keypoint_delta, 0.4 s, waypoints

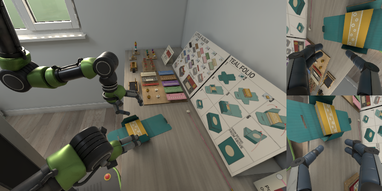R -63 483 285, 52 65 56, 73 -67 11, 53, tips 0 -36 145, 12 35 146, -12 35 146. L -59 442 453, 58 80 12, -75 59 -30, 58, tips 0 38 145, 12 -37 146, -12 -37 146. Base. Camera 1346, -2 63 77, 100 3 0

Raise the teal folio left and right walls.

R454512483509477528527513445t500500500i500500500m500500500 L545488466452513474417545569t500504500i500496500m500496500 B500500500
